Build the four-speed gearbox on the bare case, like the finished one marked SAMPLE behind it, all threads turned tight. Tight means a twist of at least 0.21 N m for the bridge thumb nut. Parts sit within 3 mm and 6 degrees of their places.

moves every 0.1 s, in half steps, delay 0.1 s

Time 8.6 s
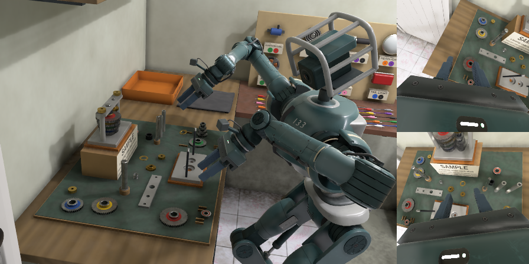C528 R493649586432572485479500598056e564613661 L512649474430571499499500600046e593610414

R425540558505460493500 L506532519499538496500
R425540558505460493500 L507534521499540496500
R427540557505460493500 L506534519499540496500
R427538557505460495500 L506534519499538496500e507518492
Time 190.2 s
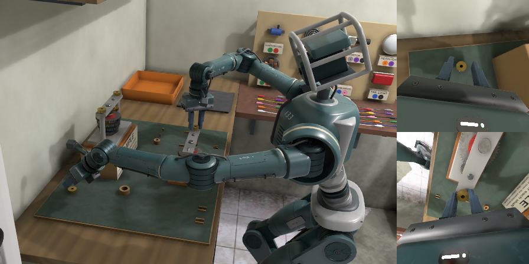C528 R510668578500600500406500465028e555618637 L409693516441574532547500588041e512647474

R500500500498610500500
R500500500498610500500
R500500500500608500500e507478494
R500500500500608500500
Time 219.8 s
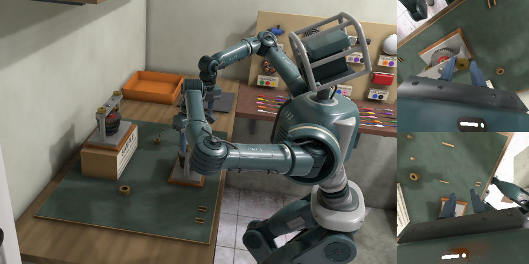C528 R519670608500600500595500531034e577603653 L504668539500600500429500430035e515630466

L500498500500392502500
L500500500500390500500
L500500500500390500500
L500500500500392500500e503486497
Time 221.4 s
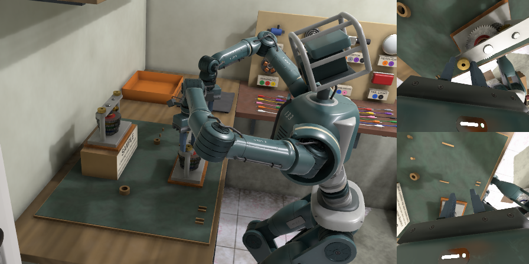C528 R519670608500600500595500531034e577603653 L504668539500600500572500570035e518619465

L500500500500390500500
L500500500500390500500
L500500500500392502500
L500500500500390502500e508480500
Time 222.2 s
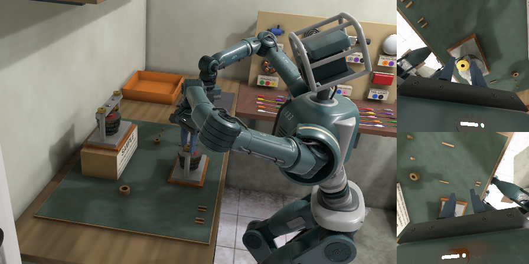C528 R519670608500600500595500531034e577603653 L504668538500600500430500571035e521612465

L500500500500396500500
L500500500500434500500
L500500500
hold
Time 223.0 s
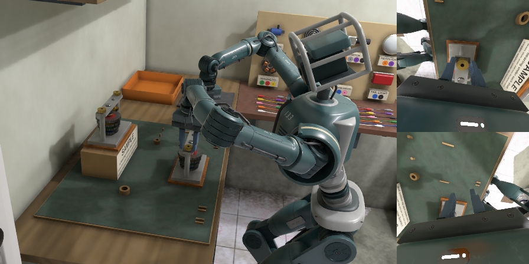C528 R519670608500600500595500531034e577603653 L504668539500600500408500539029e522609466

L500500500500608500500
L500500500500610500500
L500500500500612500500e494512501
L500500500498610500500
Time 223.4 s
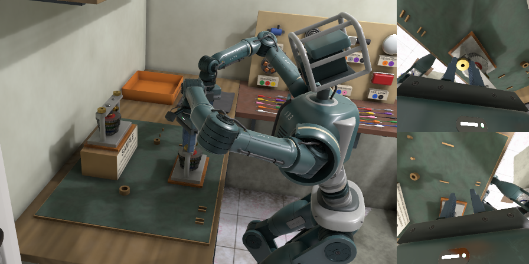C528 R519670608500600500595500531034e577603653 L504668539500600501463500593027e520613465

L502500498498610500500
L502500498500610500500
L502500498500610498500
L502500498498610498500
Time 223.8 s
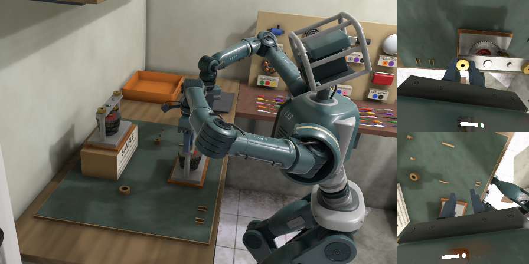C528 R519670608500600500595500531034e577603653 L504668539500600501539500592027e519616465

L502500498498610500500e496510501
L502500498500608500500
L499500496500608500500
L499500496498610500500
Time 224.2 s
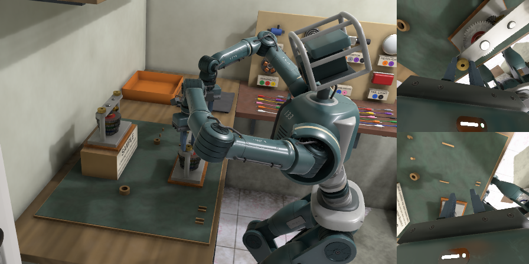C528 R519670608500600500595500531034e577603653 L504668539500600501593500537027e518619465

L499500496498610500500
L499500496498610500500e498508500
L499500496498608500500
L499500496498608500500
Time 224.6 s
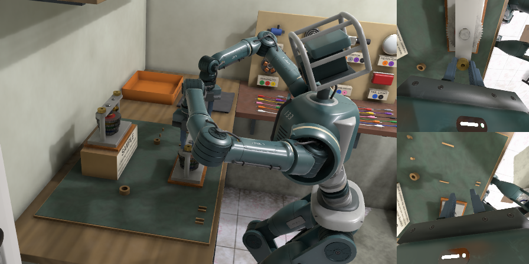C528 R519670608500600500595500531034e577603653 L504668539500600501592500460027e517623465

L497500497498610500500
L497500497498610500500
L497500497498610500500e498508500
L497502497500610500500
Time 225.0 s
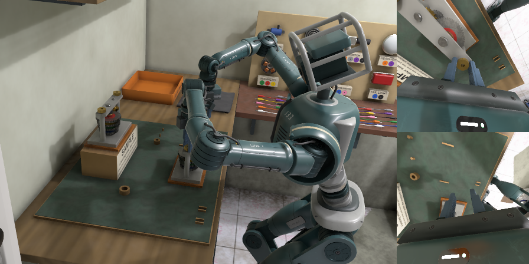C528 R519670608500600500595500531034e577603653 L504668539500600500546500411027e516626466

L498502498500610500500
L498502498498610500500
L498502498498610500500e498504502
L498502498500608500500
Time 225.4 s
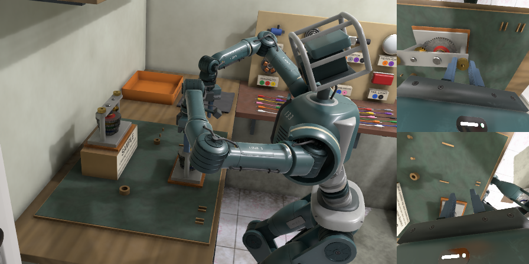C528 R519670608500600500595500531034e577603653 L504668539500600500459500409027e515628466

L498502498500594500510
L498500500500522500508
L498500500500444502500
L500500502500400502500
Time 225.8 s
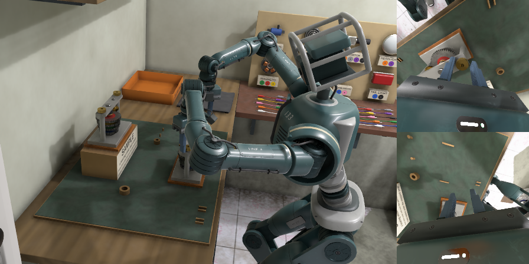C528 R519670608500600500595500531034e577603653 L504668538500600500429500430035e515629466

L500500500500390500500
L500500500500390500500e504482499
L500500500500390500500
L500500500500392500500
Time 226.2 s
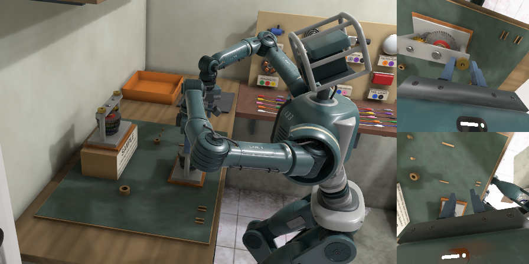C528 R519670608500600500595500531034e577603653 L503668539500600500498500400035e516627466

L500500500502390500500
L500500500502390500500
L500500500500390500500e504484499
L500500500500390500500
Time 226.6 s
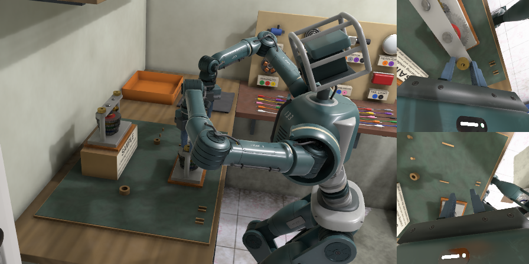C528 R519670608500600500595500531034e577603653 L504668539500600500569500428035e516625465

L500500500500390500500
L500500500500390500500
L500500500500390500500
L500500500500392502500e506482499
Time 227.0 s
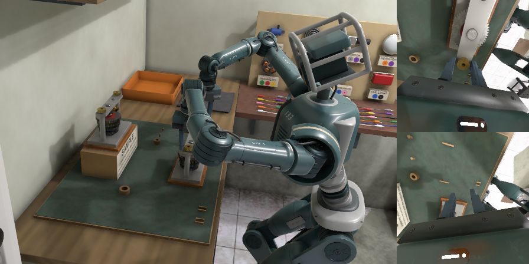C528 R519670608500600500595500531034e577603653 L504668539500600500600500499035e517622465

L500500498500390502500
L500498500500390500500
L500500500500390500500
L500500500500390500500e506482499
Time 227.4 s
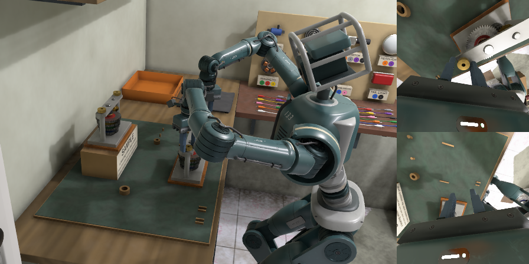C528 R519670608500600500595500531034e577603653 L504668539500600500571500570035e518619465

L500500500500392500500
L500498500500390500500
L500500500500390500500
L500500500500390502500e508480500
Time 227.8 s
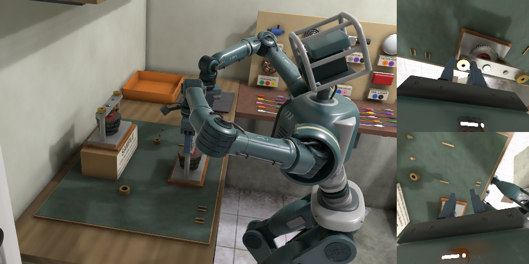C528 R519670608500600500595500531034e577603653 L504668538500600500500500600035e519616465

L500500500500392502500
L500500500500390500500
L500500500502390500500
L500500500500392500500
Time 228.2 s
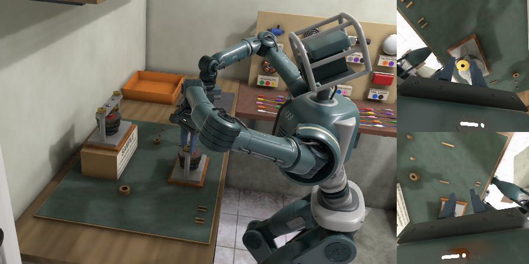C528 R519670608500600500595500531034e577603653 L504668539500600500429500571035e520612465

L500500500500398500500e509478502
L500500500500434500500
L500500500500474500500
hold
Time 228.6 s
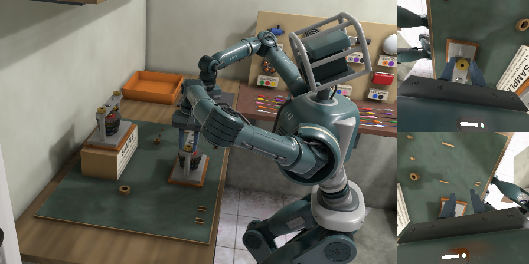C528 R519670608500600500595500531034e577603653 L504668539500600500402500520035e522609466

L500500500
L500500500500508500489
L500500500500544500500
L500500500500584500500
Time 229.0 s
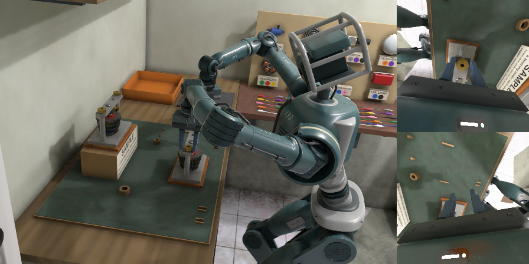C528 R519670608500600500595500531034e577603653 L504668539500600500403500525029e522609466

L500500500500606500500
L500500500500610500500
L500500500500610500497e495514497
L500500500500610500497
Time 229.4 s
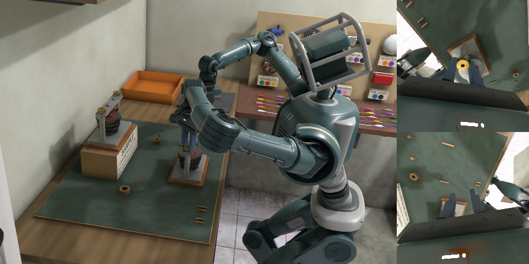C528 R519670608500600500595500531034e577603653 L504668539500600500445500583027e520613465

L500500498500610500500
L500500498500610500500
L500500498500610500500
L502500498498610500500
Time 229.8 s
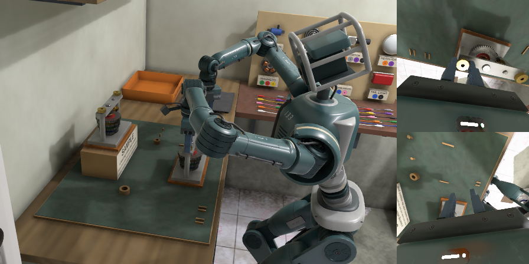C528 R519670608500600500595500531034e577603653 L504668539500600501520500598027e519616465

L502500498498610500500e496510501
L502500498498610500500
L500500498500610500500
L499500496498610498500
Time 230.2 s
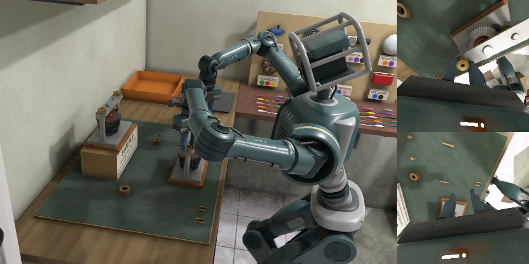C528 R519670608500600500595500531034e577603653 L504668539499600501584500555027e518619465

L499500496498610500500
L499500496498610500500e498508500
L499500496500610500500
L499500496498610500500
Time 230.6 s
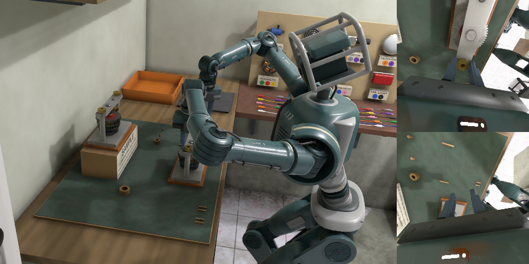C528 R519670608500600500595500531034e577603653 L504668539500600501598500478027e517622465

L499500496498608500500
L497500497498610500500
L497500497498610500500e498508500
L498500498498608500500
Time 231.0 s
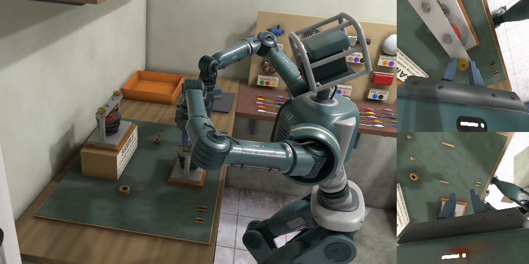C528 R519670608500600500595500531034e577603653 L504668539500600500554500416027e516625465

L498500498500608500500
L498502498500610500500
L498502498500610500500e498508500
L498502498498610500500
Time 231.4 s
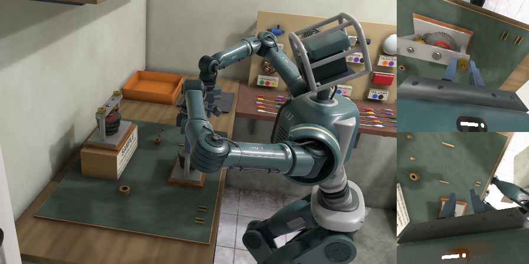C528 R519670608500600500595500531034e577603653 L504668539500600500478501402027e516628466

L498502498498610500500
L498502498500596500510
L498502500500520500508
L500500500500440500500e502490500
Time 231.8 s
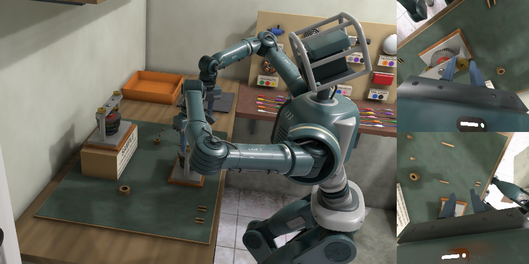C528 R519670608500600500595500531034e577603653 L504668538500600500421500438035e515630466

L500498502500398502500
L500498500500390502500
L500500500500390500500
L500500500500388500500e503486497
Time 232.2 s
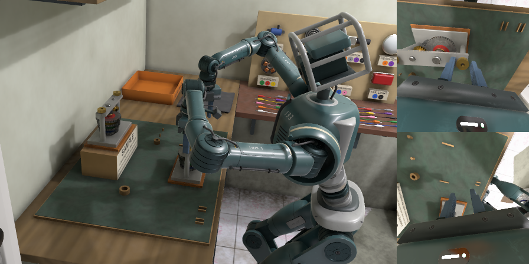C528 R519670608500600500595500531034e577603653 L504668539500600500480500402035e515628466

L500500500500390500500
L500500500502388500500
L500502500502388500500
L500500500500388500500e504484499
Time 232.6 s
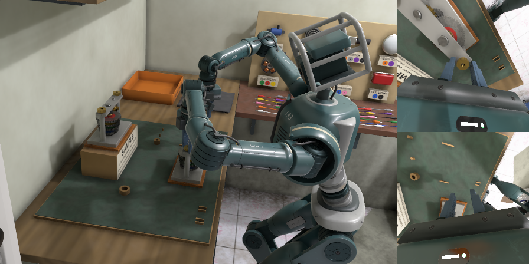C528 R519670608500600500595500531034e577603653 L504668539500600500556500417035e516626466

L500498500500390500500
L500500500500390500500
L500500500500388500500
L500500500500390500500e505484497
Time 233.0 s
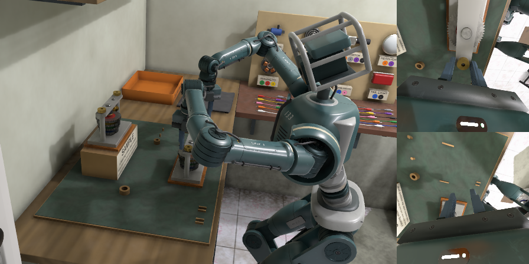C528 R519670608500600500595500531034e577603653 L504668539500600500598500482035e517623465

L500500500500388502500
L500500498500388502500
L500500500500390500500
L500500500500390500500e504484501
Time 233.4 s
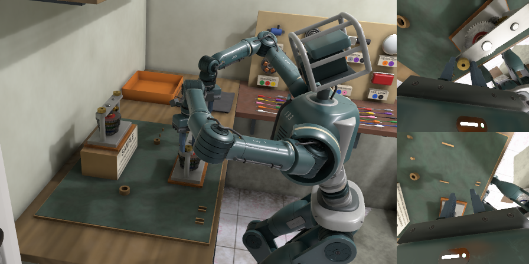C528 R519670608500600500595500531034e577603653 L504668538500600500581500558035e518620465

L500500500500390500500
L500500500500388500500
L500500500500390500500e506482501
L500500500500390500500
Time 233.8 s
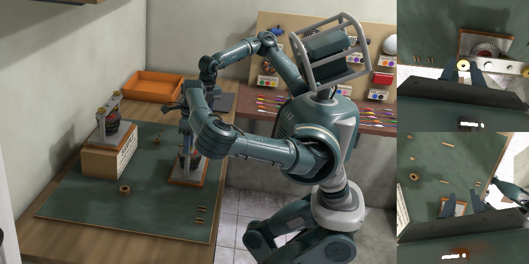C528 R519670608500600500595500531034e577603653 L504668539500600500515500599035e518617465

L500498500500390502500
L500500500500388500500
L500500500500390500500e508480500
L500500500500388500500
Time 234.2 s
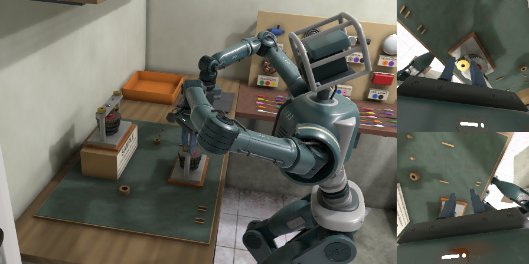C528 R519670608500600500595500531034e577603653 L504668539500600500440500580035e520614465

L500500500500390502500
L500500500500396502500
L500500500500434500500
L500500500502474500500
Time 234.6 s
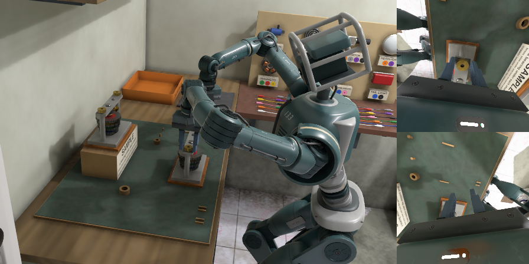C528 R519670608500600500595500531034e577603653 L504668538500600500402500518035e521610466

hold
L500500500500500500500
hold
L500500500500508500465
